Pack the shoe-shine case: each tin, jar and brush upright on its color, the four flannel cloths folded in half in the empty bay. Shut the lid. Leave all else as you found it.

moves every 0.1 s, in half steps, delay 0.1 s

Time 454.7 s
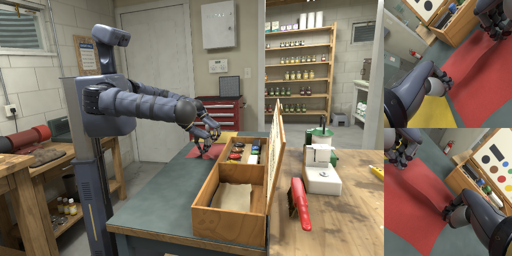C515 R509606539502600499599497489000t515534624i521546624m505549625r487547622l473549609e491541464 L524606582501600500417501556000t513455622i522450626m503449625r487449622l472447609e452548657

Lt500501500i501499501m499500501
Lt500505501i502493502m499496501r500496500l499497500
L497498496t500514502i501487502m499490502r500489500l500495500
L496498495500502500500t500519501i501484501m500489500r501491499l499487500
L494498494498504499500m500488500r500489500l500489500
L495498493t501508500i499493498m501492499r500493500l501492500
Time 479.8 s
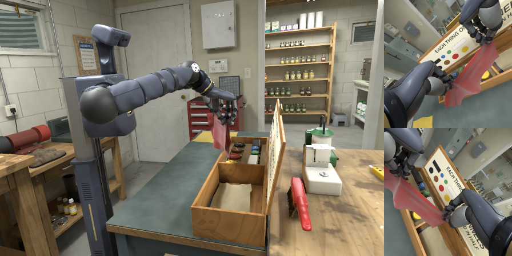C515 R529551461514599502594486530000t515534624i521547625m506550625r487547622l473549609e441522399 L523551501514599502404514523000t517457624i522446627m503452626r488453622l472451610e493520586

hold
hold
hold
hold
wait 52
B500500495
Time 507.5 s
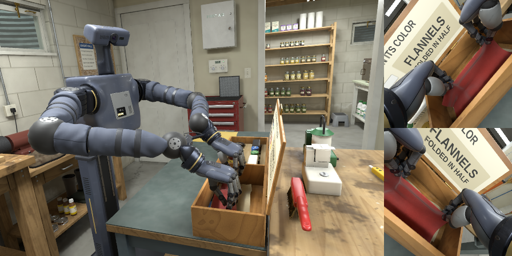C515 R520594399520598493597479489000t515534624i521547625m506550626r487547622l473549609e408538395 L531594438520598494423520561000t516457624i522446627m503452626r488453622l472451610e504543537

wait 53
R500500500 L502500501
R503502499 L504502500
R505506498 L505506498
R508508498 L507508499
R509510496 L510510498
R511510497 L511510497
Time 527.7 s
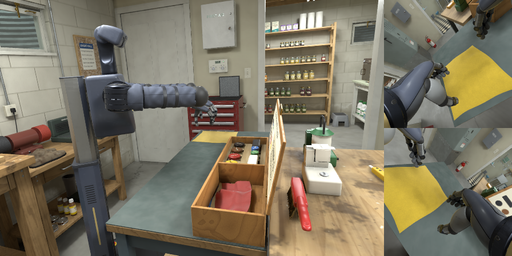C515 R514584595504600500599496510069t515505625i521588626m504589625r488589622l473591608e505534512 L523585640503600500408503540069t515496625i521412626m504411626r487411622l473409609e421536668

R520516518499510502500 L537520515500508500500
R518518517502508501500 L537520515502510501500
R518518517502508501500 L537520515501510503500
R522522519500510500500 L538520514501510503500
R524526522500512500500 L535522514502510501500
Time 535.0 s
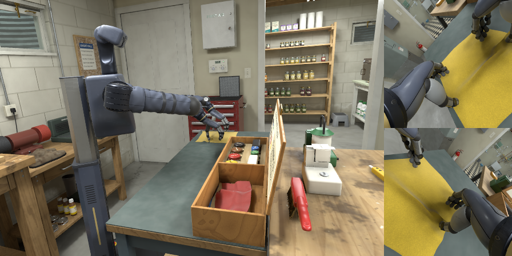C515 R529610604503600499600497492050t515514625i521579625m504579625r487580622l472581610e496546527 L541609648502600499416503554075t515498624i521408626m504408626r487408621l472407608e445549650

L500508500
L500506500
L500504500
hold
hold
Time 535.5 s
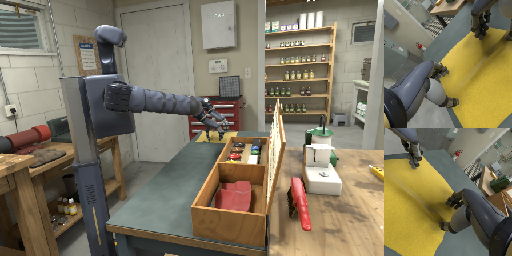C515 R529611604503600499600497492050t515514625i521579625m504579625r487580622l472581610e496546527 L541611648502600499416503553075t515498624i521408626m504408626r487408621l472407608e445550650

hold
R500502500 L500502500
R500504500
R500508500 L500502500
R500508500 L500502500
R500510500 L500504500
L500504500
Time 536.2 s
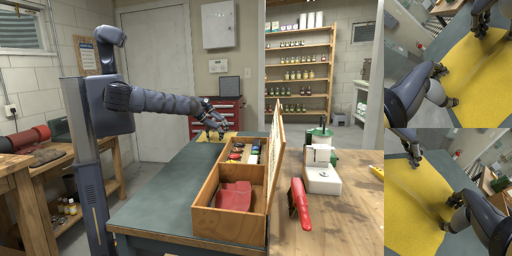C515 R529611604503600500600497492050t514514624i521579625m504579625r487580622l472581610e496547527 L541611648503600499416503554075t515498624i521408626m504408626r487408621l472407608e445550649

hold
R501508498500500500500t501500500
L502504501
Rt501500500
hold
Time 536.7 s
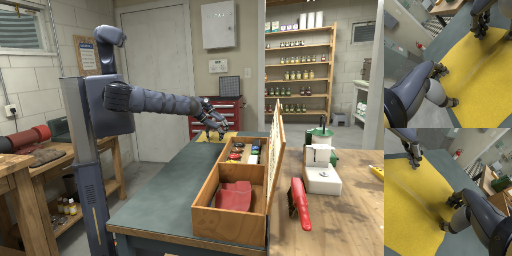C515 R529611604503600500600497493050t515514624i521579625m504579625r487580622l472581610e496547527 L541611648502600499416503554075t515498624i521408626m504408626r487408621l472407608e445550649

L499504502t501500501
Rt501501500
hold
Rt501508500i500492500m500491500r500492500l500493500 L502506501t501492500i500508500m500508500r500509500l500508501
R505508498t501506500i500497500m500498500r500494500l500494500 L504506500i500511500m500511500r500512500l500511501
R508508498t502520497i500491499m500495499r500494500 L507504499t500491500i500511500m500512500r500512500l500511501
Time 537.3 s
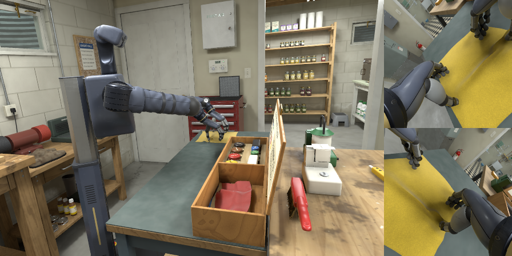C515 R529611604503600500600497493048t515514624i521578625m504577625r487579622l472580610e496547527 L541611648502600499416502554073t515497625i521410626m504409626r487409621l472409608e445550649

R511508497t503535491i500485497m500493498r500496500l500496500 L509504496t500503500i500511500m500512500r500512500l500513500
R512508495t500499500i500498500m500496500l500498500 L511504497i500512500m500513500r500512500l500506500
R511504497t499486502i500500501m500496501r500496500l500496500 L509504496t500493500i500502500m500501499r500504500
R506504497t499497502i500501501m500500501r500494500l501494500 L505504498t500475498i500506498m500502498r500501500l501500500
R504506497t501516496i500491498m500497499 L505504498t501460494i499511496m500504497r500499500l500501500
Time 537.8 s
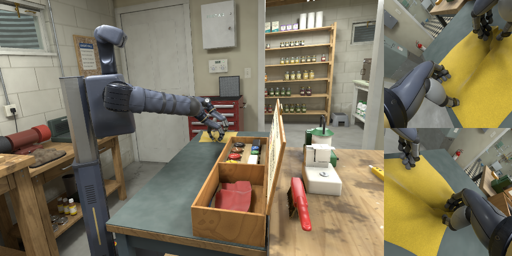C515 R531612604503600500600497492027t516527623i521569625m504569625r487570622l472572610e496547527 L543611647502600499416502553058t516499625i521426626m504426625r487427621l472424609e447550647

Rt501524493i500488497m500495498 L509504496t502459492i499515496m500508498r500501500l500502500
R506508497t501517495r500498500l500498500 L511504497t503469490i499517496m500512498r500508500l500509500
R500500500t500506499i500497500r500497500l500497500 L500500500500500500500t499510504i501493503m500497502r500505500l500505500
Ri499497500m500497500r500497500 Lt499504503i501498502m500500501r500507500l500507500
Rt500504499i499496499m500497500r500497500l500497500 Lt500492498i500505499m500503500r500505500l500504500
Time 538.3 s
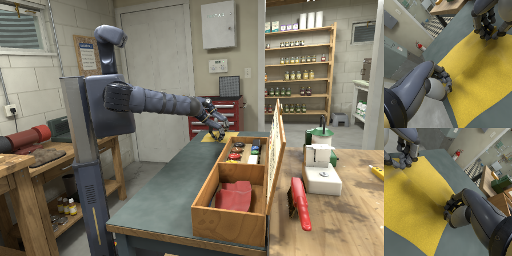C515 R531612603503600500600497493003t517544619i521560624m504565623r487564622l473566610e496547527 L544612647502600499416502553012t517462621i520438623m504433624r487432622l473431609e448550647

R500502500t500504499i500495499m500496500r500497500l500497500 Lt503474489i499515495m500509498l500504500
Rt500505499i500494499r500497500l500497500 Li499513496m500508498r500503500l500503500
Rt500502500i500496499m500498500 Lt501489496i500508498r500503500l500504500
Rt500498501i500498500r500498500l500498500 Lt500500501i500505500m500501501r500504500l500504500
Rt499496502i500499500m500499500r500498500l500498500 Lt499522508i501494502m500495503r500501500l500502500
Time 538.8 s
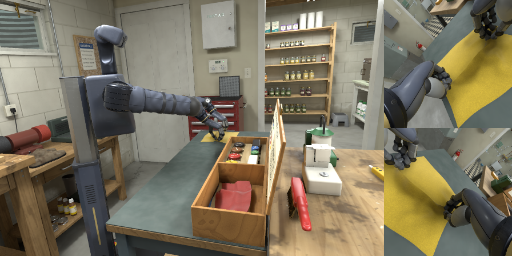C515 R531612603503600500600497493002t516544620i521559624m504563624r488560622l473562610e496547526 L543612647502600499416503553000t516448617i520442623m504441622r487439622l472437609e448550647

Rt499495502 Lt499527507i500489502m500490503r500491500l500491500
Rt499494502i500500501 Lm500491502l500491500
Rm500500501r500499500l500499500 Lt499517503i500492501m500493501l500492500
Rt500495502 Lt500513502i500497500m500498500
Ri500501500r500499500 Lt500511502i500499500
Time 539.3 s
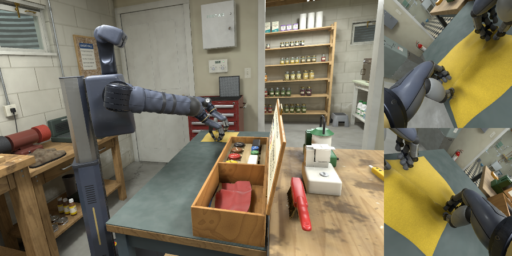C515 R531612603503600500600497493007t515539622i521559625m504562625r488558622l472560610e496547526 L544611647502600499416503554027t514473624i521431626m504431626r487431622l472429609e448550647

Rt500497501r500499500l500499500 Lt501510501
Rm500499500r500498500
hold
Rr500499500
hold
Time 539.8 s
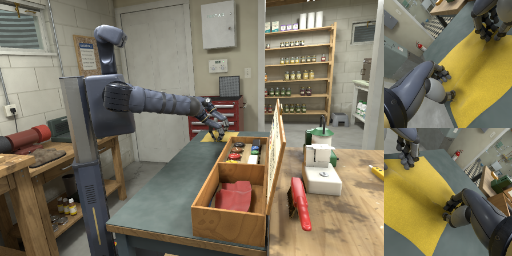C515 R531612603503600500600497493007t516538623i521559625m504562625r487556622l472559610e496547526 L544611647502600499416503554032t515478624i521430626m504431625r487430622l472429609e448550647

Lt501505500
Rt500498501i500499500
Rt501508498i500494499m500497499 Lt501504501
Rt502520492i499488496m500494498 Lt501503501
Rt504529485i499484493m500491496l500499500
Ri499484493m501492497r500499500l500498500 Lt501503501
Lt501503501
Lt501503501
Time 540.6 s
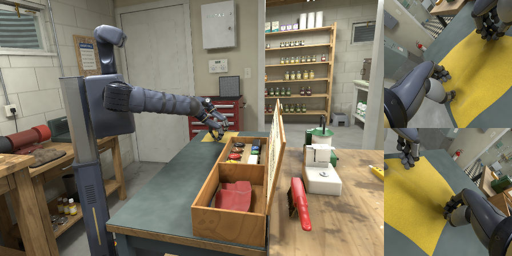C515 R531611604503600500600497493000t516543622i521557624m504558624r487555622l472557610e496547527 L543611647502600499416503554031t515477625i521430626m504431625r487430622l472429609e448550647

Rt504526486i499484493m500493497r500499500 Lt501503500
Rm500492497
Rr500499500l500499500 Lt501503500
Ri500483493 Lt501502501
hold
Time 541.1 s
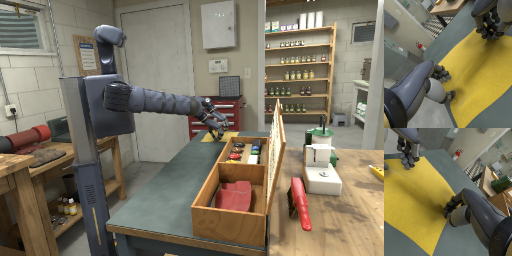C515 R531611604503600500600497493000t515543622i519557624m504558624r487554622l472556610e496547527 L543611647502600499416503554031t515476625i521430626m504431625r487430622l472429609e448550647

hold
hold
Rt504527486r500499500
hold
Lt500502500
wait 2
R503502499 L502504501498500499500t501505500i500497500m500497500r500497500l500496500
R503496499 L502502501t501506500
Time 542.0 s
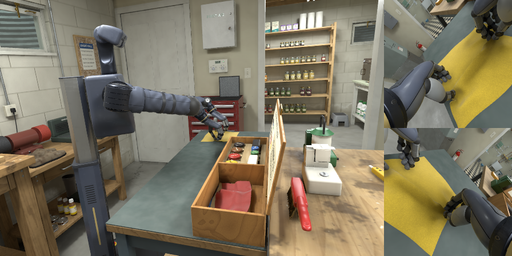C515 R531611604503600500600497493000t515543622i519557625m504558624r487553622l472556610e496547527 L543611647503600499416503554032t515477625i521430626m504430625r487430622l472428609e448550647

R501492498 L500500500496500498500
R501488498 L500498500497498496500t500505500
R498486499m500492497 L499498502497498496500
R498486499i500482493l500499500 L500498500497500496500
R500490500 Lt499501500
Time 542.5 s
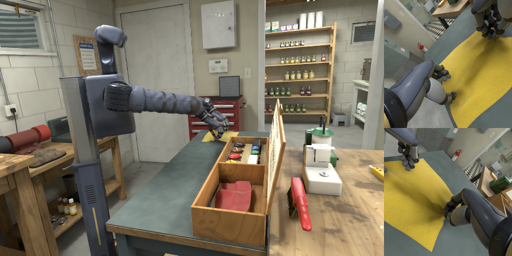C515 R531608604503600500600497493000t515545622i519557625m503557624r487553622l472555610e497545526 L544610647505600496415506553039t516481624i521427626m504428625r487427622l472425609e447551648

R502494501m501492497
R500496500t504526486r500499500 Lt499499500
Ri502481492
Lt499498500
Rt504527486m501492496l500499500
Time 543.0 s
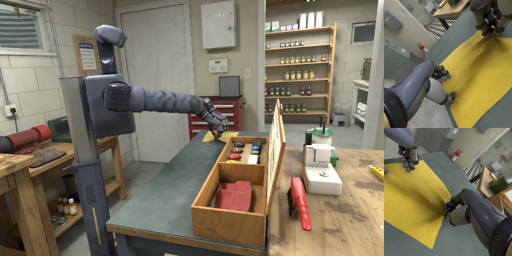C515 R531607604503600500600497493000t517547621i525555625m504556624r487552622l472555610e497544526 L544610647505600496415507553038t515481624i521427626m504428625r487427622l472425609e447551648

Rm501492497r500499500 L500500500t500498500
Ri493484493
hold
Rr500499500l500499500
Ri495482492m500491496
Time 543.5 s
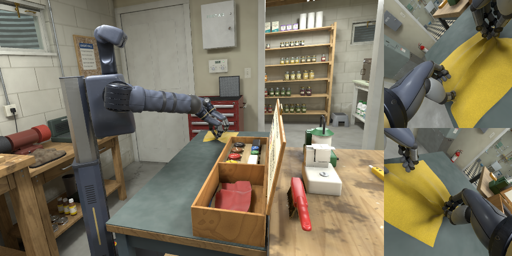C515 R531607604503600500600497493000t516548621i524555625m504556625r487552622l472554610e497544526 L544610647505600496415507553036t515479624i521427626m504428625r487427622l472425609e447551648

hold
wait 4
L500502500t499501500
hold
L498504499
hold
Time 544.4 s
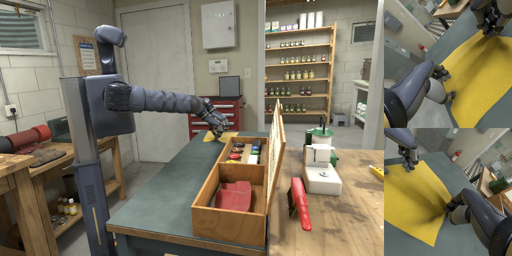C515 R531607604503600500600497493000t513548621i518555625m502557625r487551622l472553610e497544526 L544611647505600496415507553036t515478624i521427626m504428625r487427622l472425609e447551648

L500504500t499501500
L503504499
L505504498
L508504498
L511504497t499500501
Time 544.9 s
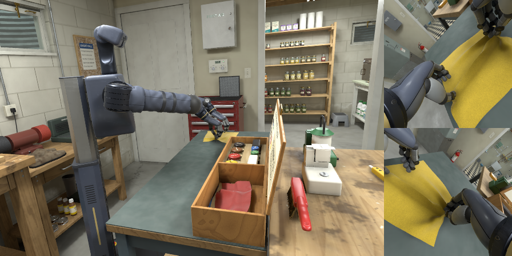C515 R531607604503600500600497493000t513548621i518556625m502557625r487551622l472553610e497544526 L545611647505600496415507553038t515480624i521427626m504428625r487427622l472425609e448551646

L512504495
L512504495t498498500
L514504496t498495500
L514504496t498494499
L512504495t499494499
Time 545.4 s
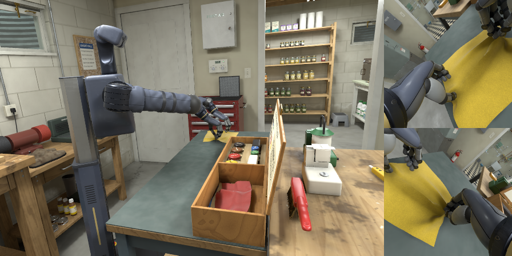C515 R531607604503600500600497493000t513548621i518556625m502557625r487551622l472553610e497544526 L548611646505600496415506553040t515482625i521427626m504428625r487427622l472425609e452550642

L513502493t499494499
L513502493t499494499
L512500495t500495499
L510500494
L506502497
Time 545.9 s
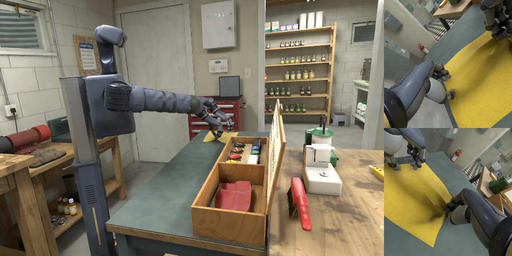C515 R531607604503600500600497492000t513548621i518556625m502557625r487551622l472553610e497544526 L551611645505600496415507553033t514476624i521427626m504428625r487427622l472425609e456549637

Lt501501500
hold
Lt501502501
hold
Lt500503501
Lt501500500i500501500r500504500l500505500
R500498500 L500498500t501494499i500504499m500502499r500506500l500507500
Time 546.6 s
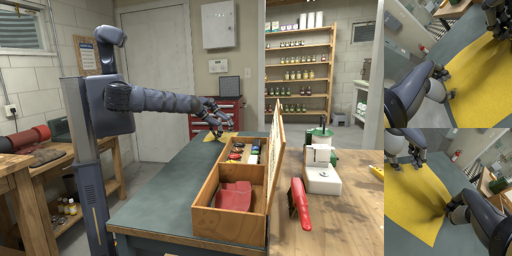C515 R531607604503600500600497492000t513548621i518555625m502557625r487551622l472553610e497544526 L551611644505600496415507553034t515477624i521428626m504428625r487428622l472426609e457549637

R500496500 L500494500t500499500i500501500m500501500r500503500l501503500
R500492500 L500490500t500494499i500503500m500502500r500503500l501503500
R500488500 L500484500t500502500i500500501m500500501r500499500l500498500
R500486500 L497482501i500501500m500502500l500499500
R500484500 L497480501m500501500r500498500l500498500
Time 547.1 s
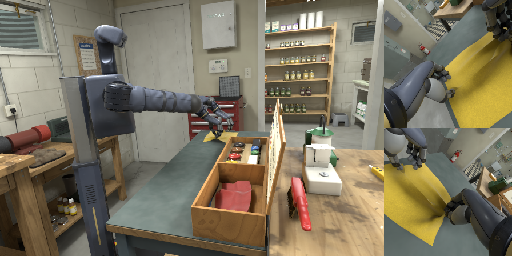C515 R531605604503600500600497493000t513548621i518555625m502557625r487551622l472553610e497543526 L551608645505600496415507553029t515474624i521430626m504429625r487432622l472430609e456548638

R500482500 L496480500
R498482499 L493482501500502500500r500499500l500499500
R498482499 L489484499502502501500
R500480500 L487486500504502502500
R500480500 L486488501503504504500
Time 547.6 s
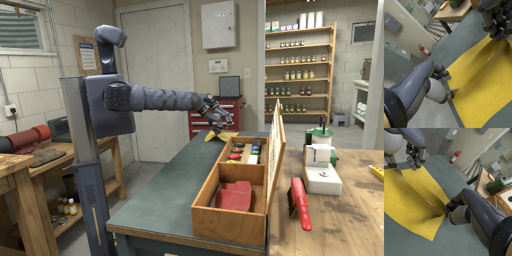C515 R531600604503600500600497493000t513548621i518555625m502557625r487551622l472553610e498540525 L548603645505600498416505554030t515476624i521431625m504430625r487430622l472428609e451547644

R500482500 L486490501
R500484500 L487490500501502503500
R500488500 L487494500
R500490500 L491494500502502501500
L493498501
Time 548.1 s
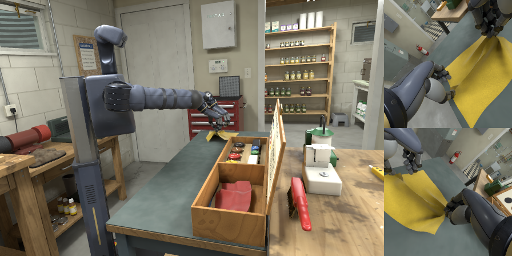C515 R531596604503600500600497493000t513548621i518555625m502557625r487551622l472553610e499538525 L545601645503600499417503556030t515476624i521431625m504430625r487430622l472428609e448546648

L498498499
hold
hold
R498498499
R498498499
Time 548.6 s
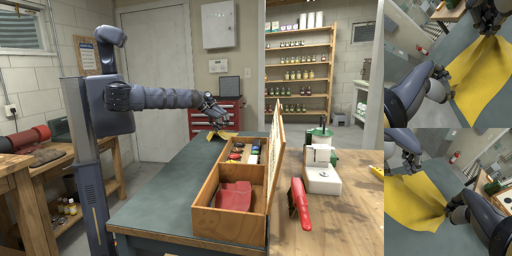C515 R531596604503600500600497493000t513548621i518555625m502557625r487551622l472553610e499538525 L545601645502600499417503556030t515476624i521431625m504430625r487430622l472428609e448546648

hold
L498502499
L498506499
L501510498
L502512496
L500514496
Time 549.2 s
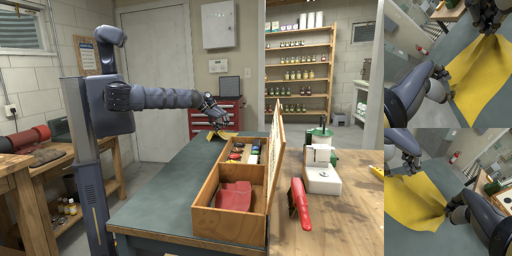C515 R531596604503600500600497493000t513548621i518555625m502557625r487551622l472553610e499538525 L545602645502600499417503556030t515476624i521431625m504430625r487430622l472428609e448547647

L497516496499502502500
L496518498
L499518497
L499518497
L498516499
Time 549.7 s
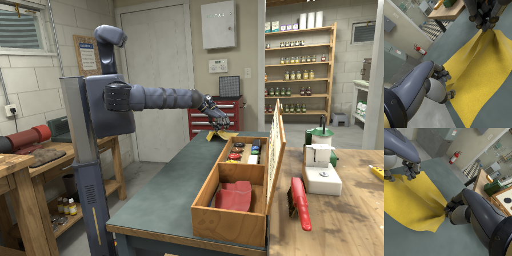C515 R531596604503600500600497493000t513548621i518555625m502557625r487551622l472553610e499538525 L544607644501600498418502557030t515476624i521431625m504430625r487430622l472428609e449549646

L498514499
L498510499
L498508499
L500506500
hold
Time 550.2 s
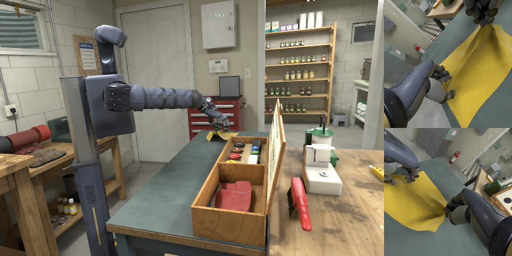C515 R531596604503600500600497493000t513548621i518555625m502557625r487551622l472553610e499538525 L544611644502600498418502557030t515476624i521431625m504430625r487430622l472428609e449551645

hold
hold
L497500501500498500500t500496500i500505500m500505500r500505500l500505500
L497502501
Li500505500m500505500r500505500l500505500
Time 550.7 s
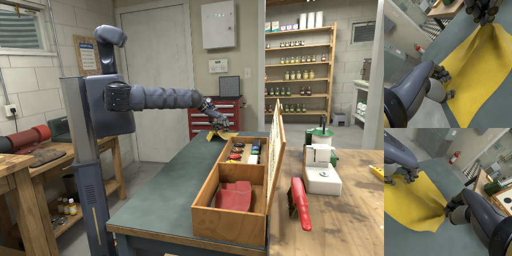C515 R531596604503600500600497493000t513548621i518555625m502557625r487551622l472553610e499538525 L544611644502600498417502556024t515473624i521434626m504434625r487434622l472432609e449551646

L498502499502500501500t500497500i500505500m500505500r500506500l500505500
Lt500497500i500505500m500505500r500505500l500505500
Lt500497500i500506500m500505500r500506500l500505500
Lt500496500i500506500m500506500r500506500l500505500
R500500500 L497500501t500496500i500506500m500506500r500506500l500505500
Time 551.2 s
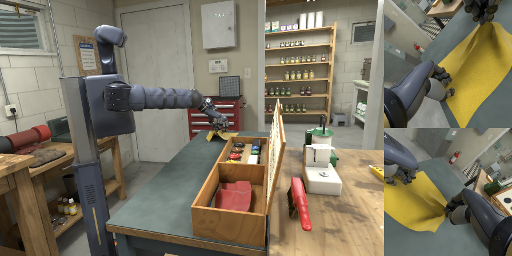C515 R531596604503600500600497493000t513548621i518555625m502557625r487551622l472553610e499538525 L544611644501600499417501556015t515470624i521441626m504440626r487441622l472438609e449551646

Lt500496500i500506499m500506499r500506500l500506500
Lt500496500i500507499m500506499r500506500l500506500
Lt500496500i500506499m500506499r500506500l501506500
Lt500495500i500505499m500505500r500506500l501506500
Lt500494500i500506499m500504500
